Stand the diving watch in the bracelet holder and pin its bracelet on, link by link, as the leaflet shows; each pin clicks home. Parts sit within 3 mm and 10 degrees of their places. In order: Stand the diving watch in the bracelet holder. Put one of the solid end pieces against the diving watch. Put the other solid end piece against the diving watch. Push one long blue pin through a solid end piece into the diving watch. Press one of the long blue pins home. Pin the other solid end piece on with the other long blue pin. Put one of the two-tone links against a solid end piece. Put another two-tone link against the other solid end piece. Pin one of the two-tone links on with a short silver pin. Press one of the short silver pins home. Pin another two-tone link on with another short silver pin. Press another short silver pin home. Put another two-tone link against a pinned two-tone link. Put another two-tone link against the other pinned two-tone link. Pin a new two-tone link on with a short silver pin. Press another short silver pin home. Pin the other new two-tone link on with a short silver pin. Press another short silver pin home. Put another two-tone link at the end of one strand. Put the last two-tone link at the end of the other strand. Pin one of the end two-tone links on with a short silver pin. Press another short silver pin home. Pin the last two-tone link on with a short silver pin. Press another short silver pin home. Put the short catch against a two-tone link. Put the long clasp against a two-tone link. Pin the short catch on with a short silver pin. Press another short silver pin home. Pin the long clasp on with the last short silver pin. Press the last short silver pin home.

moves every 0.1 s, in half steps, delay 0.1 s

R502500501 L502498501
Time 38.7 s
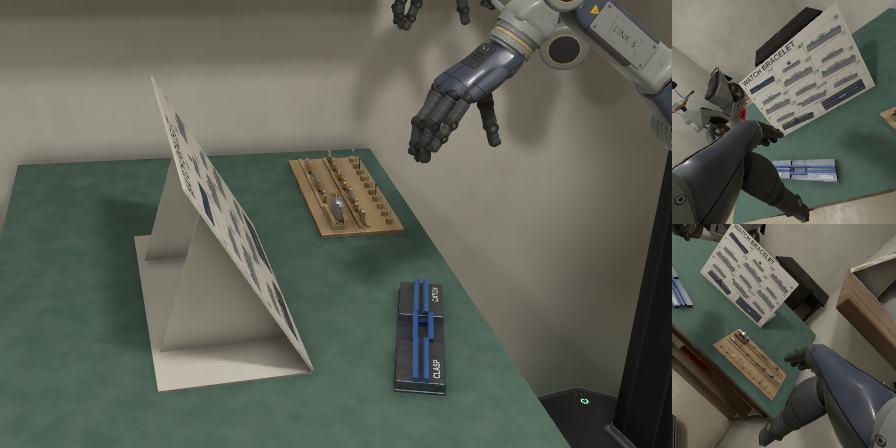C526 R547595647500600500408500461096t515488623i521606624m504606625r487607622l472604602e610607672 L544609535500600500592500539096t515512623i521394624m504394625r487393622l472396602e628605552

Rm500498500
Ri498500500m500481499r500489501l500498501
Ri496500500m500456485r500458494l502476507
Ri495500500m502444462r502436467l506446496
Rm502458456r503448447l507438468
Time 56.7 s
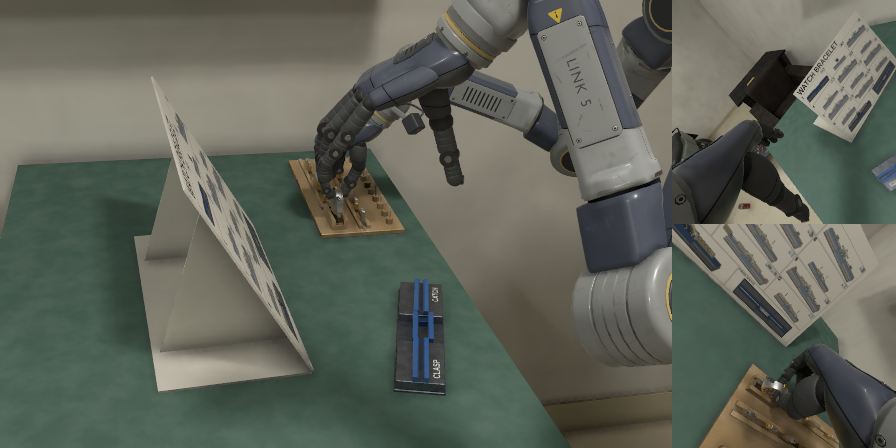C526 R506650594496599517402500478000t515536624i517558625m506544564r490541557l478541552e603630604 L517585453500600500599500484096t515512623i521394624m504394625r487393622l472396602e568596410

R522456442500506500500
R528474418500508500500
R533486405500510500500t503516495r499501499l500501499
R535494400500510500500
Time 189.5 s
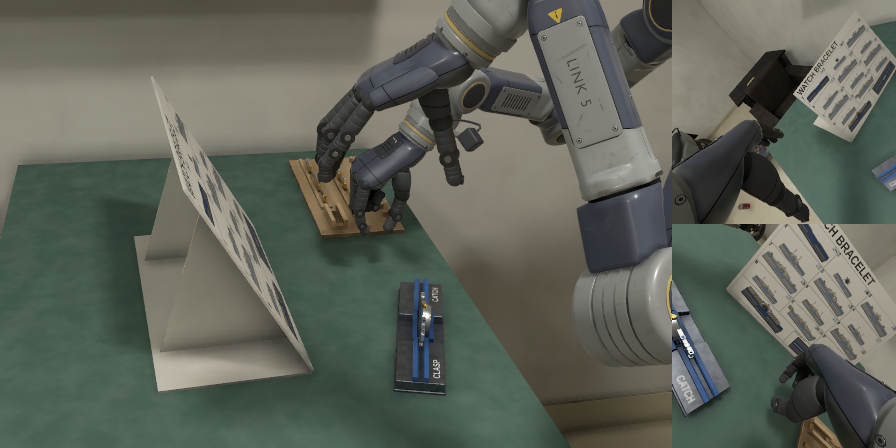C526 R520649560497600508406500465010t515529624i516564625m506543574r490540566l479539560e603622616 L517584453500600500599500484096t515512623i521394624m504394625r487393622l472396602e568596411

R481500611502506501500t500505499i500494499m500500499r500500499l500500499e533486532
R481498609504506501500t500507498i500493498m500500497r500501498l500501498e528484528
R483498609504504501500t499500500i499500500m500500501r500500501l500500501e524482525
R483500609503504503500t500502500i500498500m500500501r500501500l501500500e520482524
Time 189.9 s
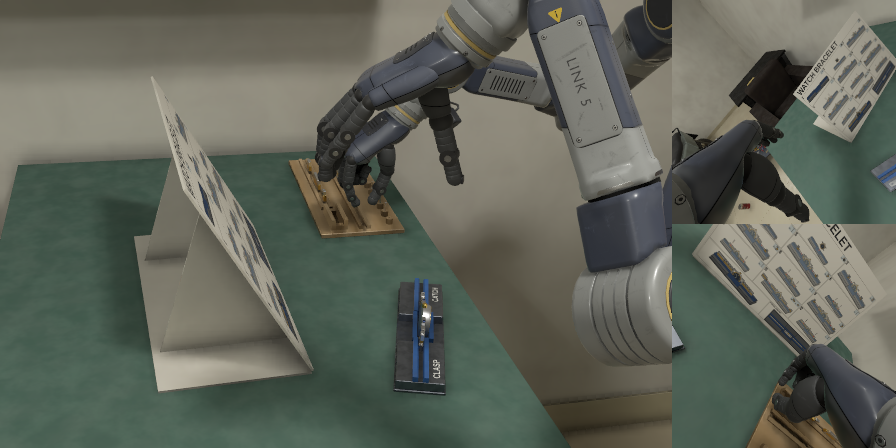C526 R515649585497599510405500469000t515535623i516557624m506543571r490540564l478540558e609618622 L517584453500600500599500484096t515512623i521394624m504394625r487393622l472396602e568596411

R483500609503504503500t500496501i499504501m500500503r500500502l500499502
R484498607502504501500t500498501i499504501
R484498607502504501500t500497501
R483500609504504501500
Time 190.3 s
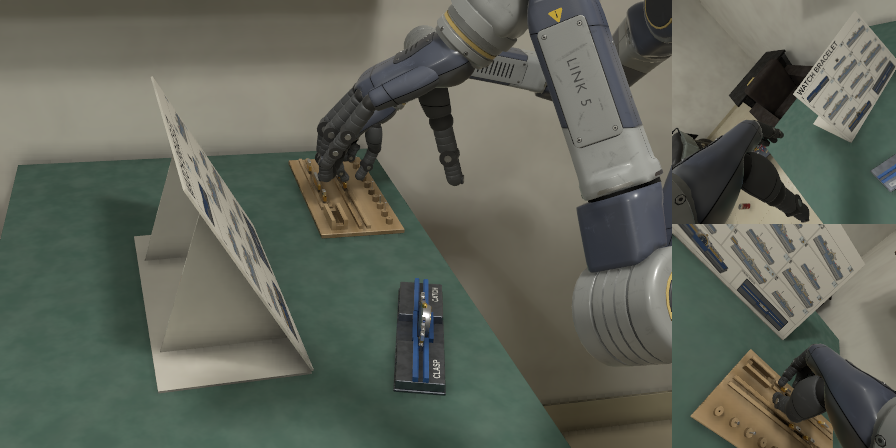C526 R512649605496599512404500471004t515533624i516560625m506543574r490540566l478539560e612615626 L517584453500600500599500484096t515512623i521394624m504394625r487393622l472396602e568596411

R481500609504506501500i500501500e493472519
R482498607e487470519
R484498607504504501500e481472516
R484498607504504501500e476472512
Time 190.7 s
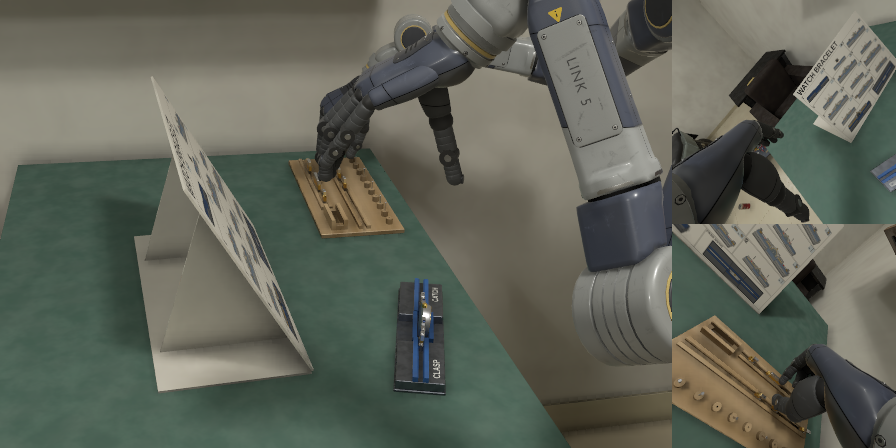C526 R507650630497599514403500474006t515531624i515562625m506543575r490540566l478539560e610610630 L517584453500600500599500484096t515512623i521394624m504394625r487393622l472396602e568596411

R482500605503504503500e471470509
R484504597503504503500
R490510578504504501500
R494514554
